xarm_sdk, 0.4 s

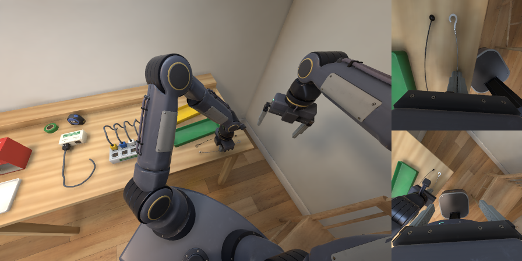R 445 -79 273, 0 0 -100, 0 -100 0, 110. L 428 84 13, 0 0 -100, -70 -71 0, 1. Camera 38 34 679, 53 27 -81, 46 -89 0
right.set_servo_cartesian([444.9, -79.3, 272.5, 180.0, 0.1, 0.0])
right.set_gripper_position(850)
left.set_servo_cartesian([427.9, 84.0, 13.1, 179.8, 0.2, -44.5])
left.set_gripper_position(8)

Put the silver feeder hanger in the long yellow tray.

right.set_servo_cartesian([445.1, -79.4, 272.4, 180.0, 0.1, 0.0])
left.set_servo_cartesian([428.2, 83.8, 38.6, 179.9, 0.2, -44.5])
left.set_gripper_position(16)
